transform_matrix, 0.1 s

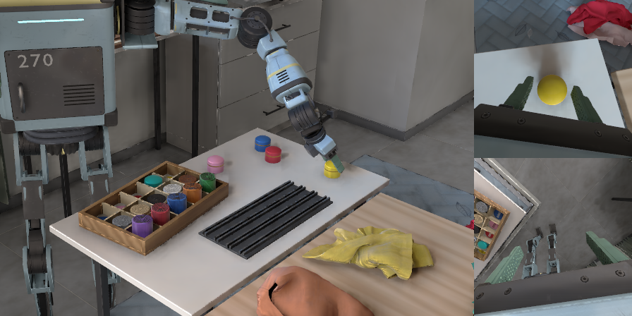R 385 -197 371, 0 0 -100, 0 -100 0, 110. L 291 785 43, -12 56 -82, 98 20 0, 67. Base. Camera 2035 0 1025, -86 24 -46, 25 97 3
right matrix: 1.000 0.001 0.002 0.385 0.001 -1.000 -0.002 -0.197 0.002 0.002 -1.000 0.371; gripper: 0.110
left matrix: -0.163 0.980 -0.116 0.291 0.803 0.200 0.561 0.785 0.573 -0.001 -0.820 0.043; gripper: 0.067
base: 0.000 0.000 0.000

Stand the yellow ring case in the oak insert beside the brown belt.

right matrix: 1.000 0.001 0.001 0.385 0.001 -1.000 -0.002 -0.197 0.001 0.002 -1.000 0.371
left matrix: -0.163 0.980 -0.115 0.292 0.804 0.200 0.561 0.785 0.573 -0.001 -0.820 0.043; gripper: 0.047
